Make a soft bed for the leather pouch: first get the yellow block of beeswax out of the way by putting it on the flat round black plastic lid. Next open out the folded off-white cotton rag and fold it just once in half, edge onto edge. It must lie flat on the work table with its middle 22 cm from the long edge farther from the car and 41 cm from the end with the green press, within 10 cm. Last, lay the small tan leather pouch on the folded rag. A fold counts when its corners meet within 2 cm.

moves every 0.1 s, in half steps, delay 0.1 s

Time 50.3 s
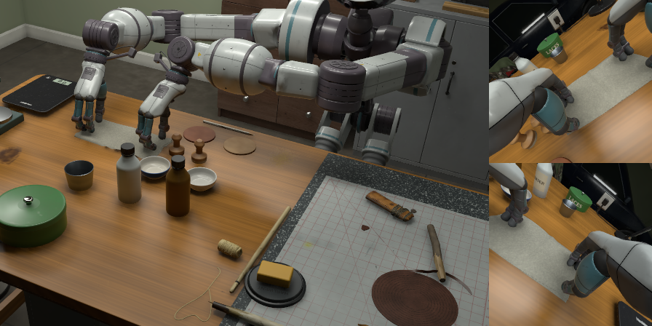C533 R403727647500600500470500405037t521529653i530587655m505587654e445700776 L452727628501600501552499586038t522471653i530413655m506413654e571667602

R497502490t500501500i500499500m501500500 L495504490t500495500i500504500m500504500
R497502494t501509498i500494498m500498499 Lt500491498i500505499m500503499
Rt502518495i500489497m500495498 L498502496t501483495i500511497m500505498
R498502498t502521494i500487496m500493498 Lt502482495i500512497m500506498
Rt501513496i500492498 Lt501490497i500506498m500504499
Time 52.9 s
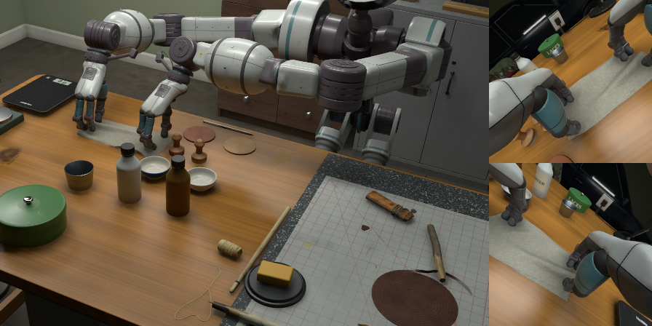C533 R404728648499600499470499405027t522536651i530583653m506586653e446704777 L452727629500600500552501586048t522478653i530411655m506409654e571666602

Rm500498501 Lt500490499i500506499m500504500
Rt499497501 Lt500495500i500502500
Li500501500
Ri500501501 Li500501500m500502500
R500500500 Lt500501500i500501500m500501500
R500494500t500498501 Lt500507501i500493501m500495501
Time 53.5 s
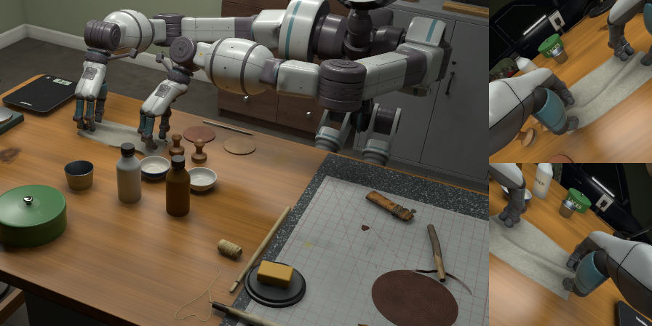C533 R404727648499600499470498405027t522536652i530583654m506584654e446704777 L452728629500600499552501586032t522468652i530417654m506414654e571666602

R498486500m500499500 L498504498498500500500t500514501i500485501m500488501
R498480500 Lt500517501i500483500m500486500
R500484500t500495500i500503500m500503500 L500506500t500516501m500488500
R500492500t500493500i500505500m500505500 L500506500t500513500i500495500
Rt500494500 Lt500510500m500498500
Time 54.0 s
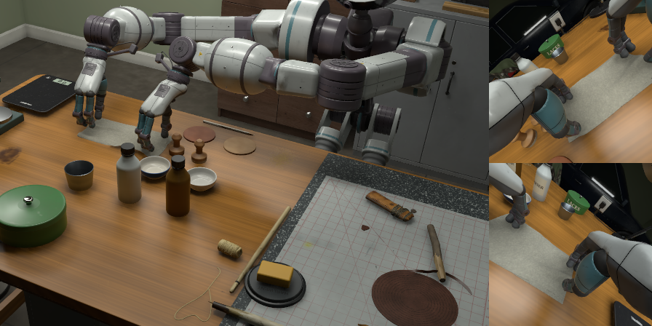C533 R404724648499600499470498405033t522532653i530585654m506585654e446702777 L452727629500600499551501586063t521483653i530400654m506399655e571666602

Lm500501500
Lt500505500
hold
Lt501502500
R503500506498500500500t500503500i500497500m500497500
R510500519496500500500t500505500i500495500m500495500 L500506500t501495500i500503500m500502500
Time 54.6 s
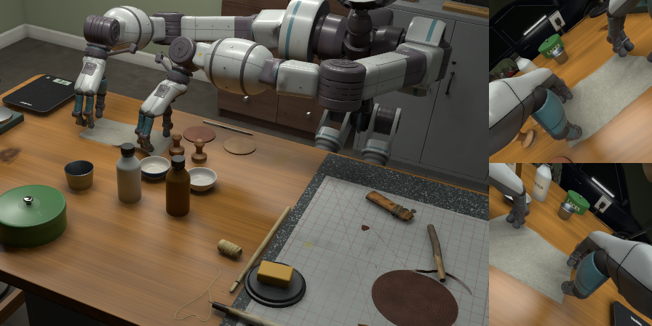C533 R403724648499600499470498405040t521527653i530588654m506588654e446702777 L452728629500600499552501586069t521489653i530399655m506399655e571666602

R513502531496500500500 Lt501491500i500505500m500503500
R513502533496500500500t500504500i500495500m500495500 Lt501490500
R510502523t500503500i500496500m500496500 Lt500492500i500503500m500502500
Rt500503500 L498506498i500502500m500503500
Rt500501500m499500500 Lt500497500
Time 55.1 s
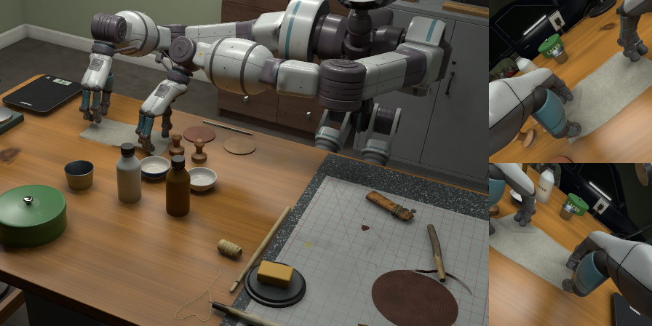C533 R407724655499600495470495405027t522533653i530581655m506581654e450715780 L452727629500600499552501586059t521482653i530404655m506402655e571666602

R498500498500500500500t500507499i500495499m500498500
R498500500t500501500i500499500m500500501 Li500501500m500501500
Rt500502500i500498500m500499500 Lm500501500
Rt500498501i500503501m500501500 Lt501498500
hold
Ri500502500 Lm500501500
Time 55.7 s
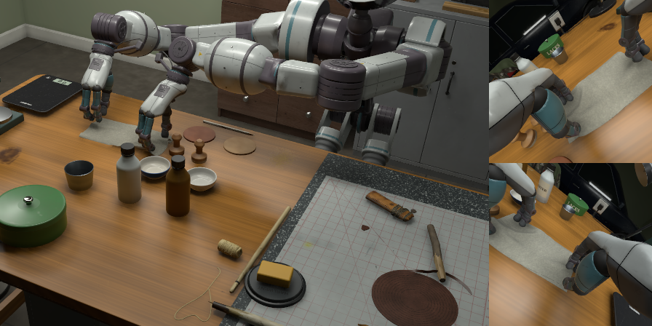C533 R407724655499600495470495405022t522537653i530578655m506580654e451715780 L452727629500600499552501586056t521482653i530405655m506405655e571666603

R500502498
hold
R498502498
R498502498
hold
L500504500
L500492500
L498476502498500502500
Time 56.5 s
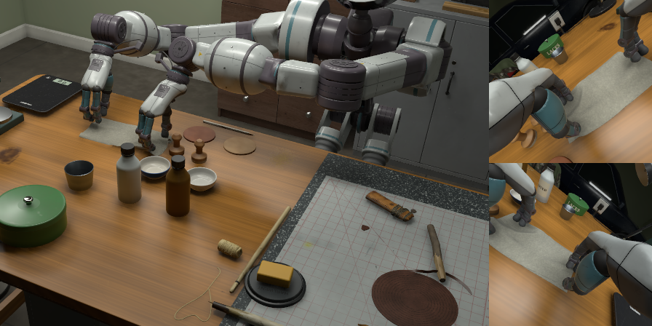C533 R407724654499600495470495405024t522535654i530580655m506581655e450715780 L452727629500600499552501586055t521481653i530405655m506405655e571666602

L494470519496500502500t500499500i500501500
L490472535496500502500t500502500i500497500m500496500e480478522
L488480541t500505500i500493500m500493500e478480524
L489486531498500500500
L494494517
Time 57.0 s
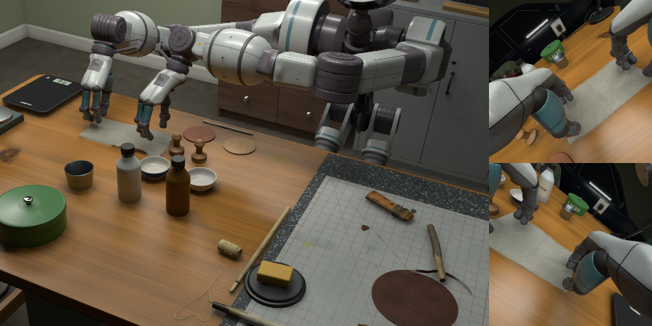C533 R407724654499600495470495405024t522535654i530580655m506581655e450715780 L450721634498600497552503586059t521482653i530403655m506402655e568662606

hold
L500500500
hold
hold
R507506505
R515512510502500500500
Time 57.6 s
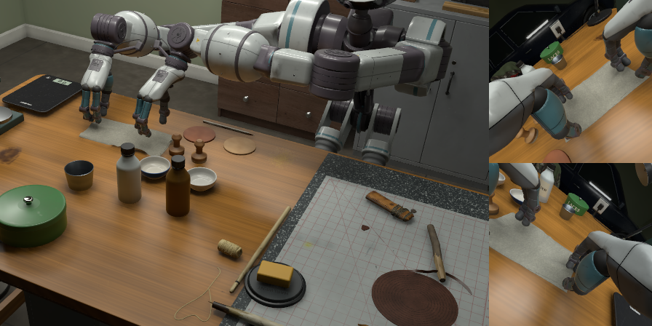C533 R406724654499600495470495405024t522535654i530580655m506581655e451715780 L449721637498600497552504586066t521485653i530399655m506399655e567661607

R515518508
R508518503
R502512502
hold
hold
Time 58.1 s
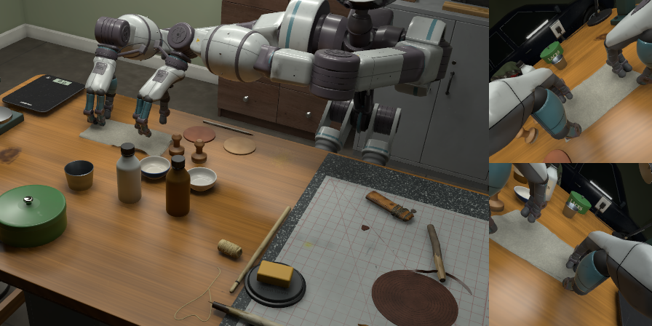C533 R409727656499600496470495405024t522536653i530580655m506581655e452718781 L450720636498600497552504586066t521485653i530399655m506399655e567661607

R498504498t500498500i500501500m500501500
R498504496t500494500i500504500m500504500
R497504494t499490500i500508500m500508500
Rt499485499i500510500m500510500
R500504496502500500500t499481499i500511500m500511500
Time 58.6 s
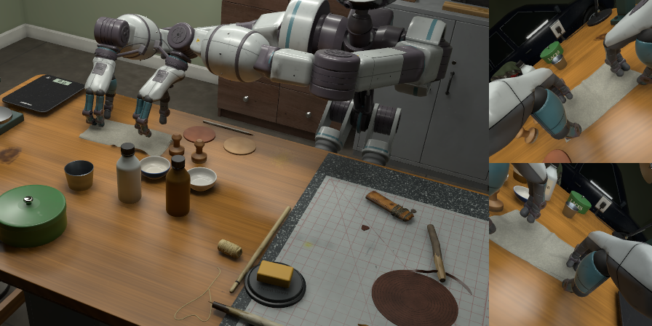C533 R409727655499600496470496405034t521531653i530586655m506586655e452718781 L450721636498600497552504586066t521485653i530399655m506399655e567662607

R500504496t500483499
R498504496t500488500
R498502496
R498502496t500497501
R500502496t500500501
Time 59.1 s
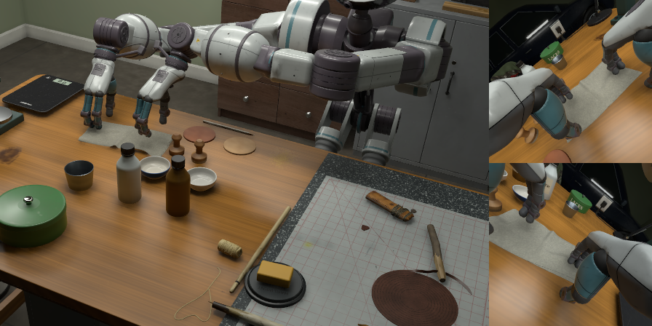C533 R408727654499600497470497405061t521513652i530595655m506595654e451716780 L450721636498600497552504586066t521485653i530399655m506399655e567662607

R500504496t500502501
R500504498500498500500t500504500
Rt501506500
Rt501507500
R498502498t501508500
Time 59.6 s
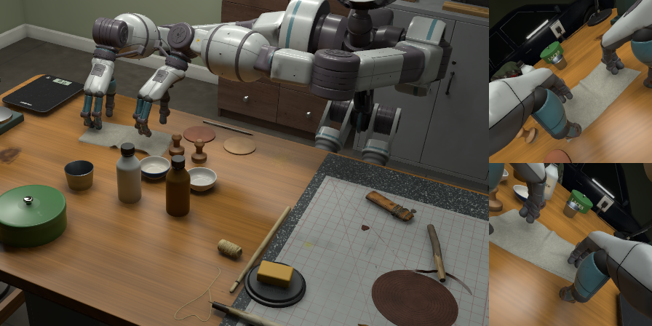C533 R408727654499600498471498404060t521514653i530595655m506595654e450715780 L450720636498600497552504586066t521485653i530399655m506399655e567662607

R498496498t501508500
R500490498t500507500
R500490500t500502500
Rt499499500
hold
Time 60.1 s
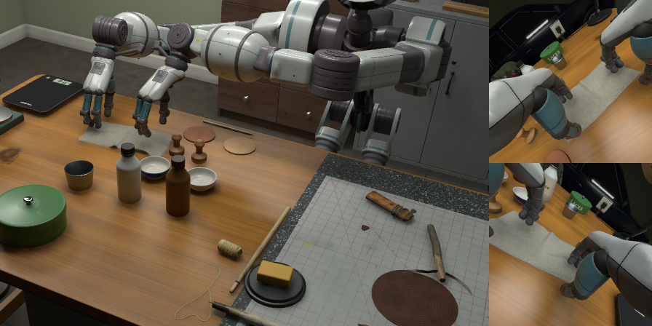C533 R408726654499600497471497404052t522523653i530595655m506595654e450714780 L449721636498600497552504586066t521485653i530399655m506399655e567662607

hold
R500498496500494500500t500501500i500498500m500498500 Lt500496500i500502500m500502500
R499494492500486500500t500505500i500495500m500495500e492478497 Lt500493500i500505500m500505500
R497494490t500509500i500492500m500492500 Lt500490500i500508500m500509500
R497496488t500511500i500490500m500490500 Lt500489500i500510500m500510500
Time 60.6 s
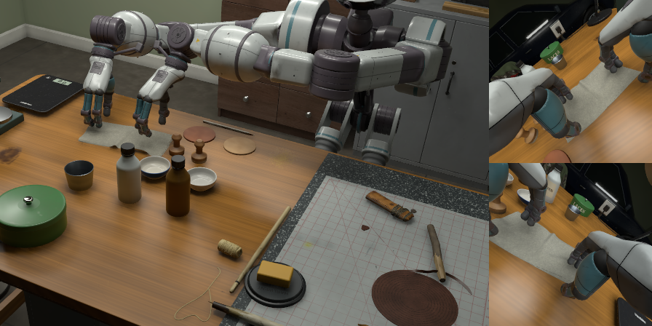C533 R408725653499600497476497403047t521524653i530592655m506592654e449712779 L449721636498600497552504586058t521480653i530402655m506402655e567662607

R499498488t500510500i500490500m500490500 Lt500490500i500511500m500511500
R499500488t500504499i500496499m500498499 Lt500491500i500511500m500511500
R499502492t500498500i500499500m500499500 Lt500492500i500506500m500505500
R499502494t499500500i500498500m500498500 Lt500498500i500506500m500505500
Rt500501500i500499500m500499500 Lt500497500m500503500
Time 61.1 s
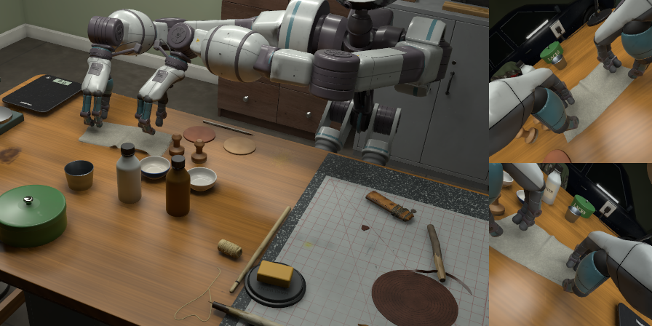C533 R408725650499600497477497403030t521532653i530583654m506584654e448708778 L449721636498600497552504586029t522466653i530416655m506416655e567662607

R500502498t501513497i500492498m500496499 Lt500499499i500503499m500502499
R500504500t500501500i500499500m500498500 Lt500492498i500506498m500503499
R500506500t500502500i500499500m500499500 Lt500499500i500501500m500501500
R500506500t501507498i500495499m500497499 Lt500498500i500502500m500501500
R500506500t500497501i500502501m500501501 Lt500495499i500504499m500502499
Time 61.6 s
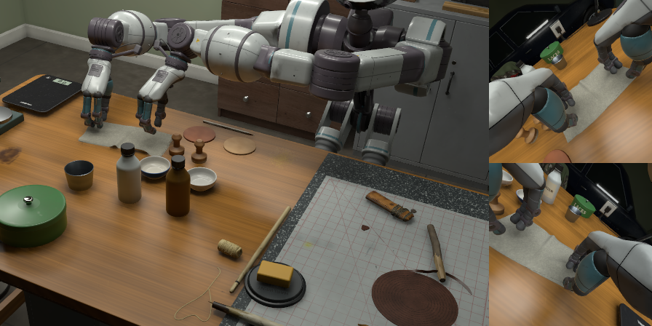C533 R408726650499600497477497403022t521537652i530579654m506580654e448708778 L449721636498600497552504586021t522462652i530422654m506420654e567662607

R500508500t500503500i500499500m500498500 Lt500502500i500499500m499500500
R500508500t499494502i500504501m500501501 Lt500503501i500497501m500499501
R500506500
R500506500
Rm500501500 Li500499500
Rt500496501
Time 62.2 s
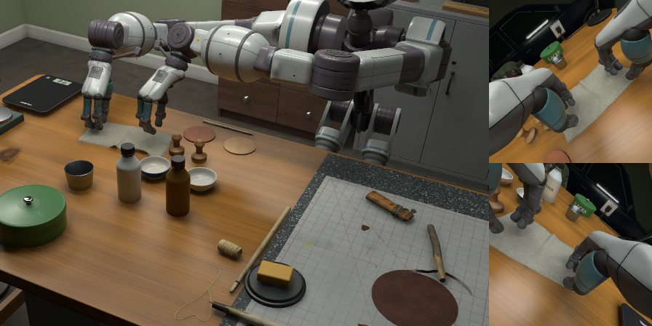C533 R408727650499600497477497403021t521538653i530580654m506579654e448709778 L450720636498600497552504586024t521464653i530420655m506420655e567662607

Rm500501500
Rm500501500
Rt500495501
Ri500508500m500508500
hold
Ri500509500m500508500
Ri500510500m500509500
Ri500510500m500509500
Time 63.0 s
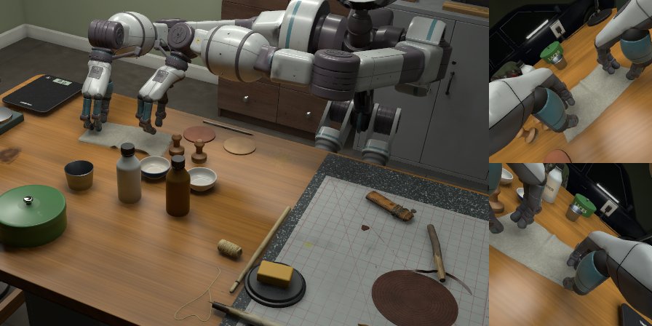C533 R408727650499600497477497403031t521537653i530589654m506588654e448709778 L450721636498600497552504586024t521464653i530420655m506420655e567662607

Ri500509500m500509500
hold
hold
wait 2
R498500500
R498494502
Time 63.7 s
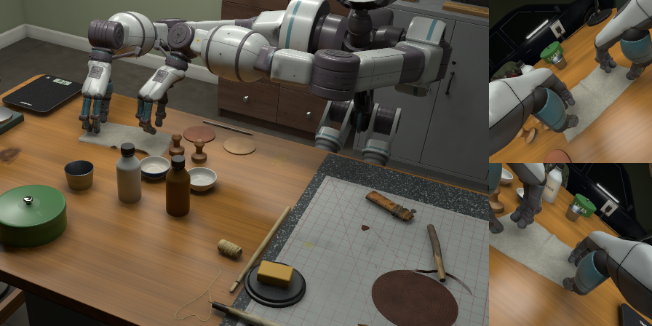C533 R408727650499600497477497403042t521537653i530599654m506599654e448709778 L450720636498600497552504586024t521464653i530420655m506420655e567662607

R501494506
R503498510
R503502508
R500502504
R500506500
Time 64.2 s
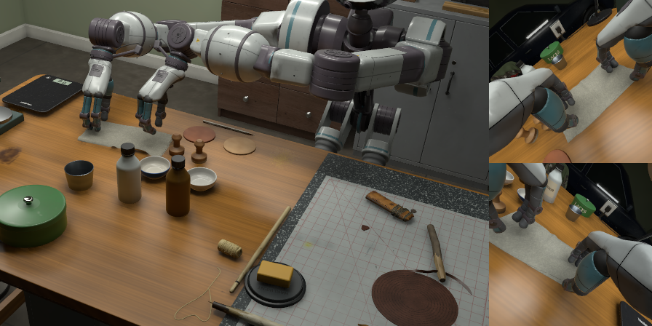C533 R408727651499600497477497403045t521533654i530599654m506599654e449710779 L449721636498600497552504586024t521464653i530420655m506420655e567662607

R500508500
R500506500
R500506500
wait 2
Ri500513500m500513501
hold
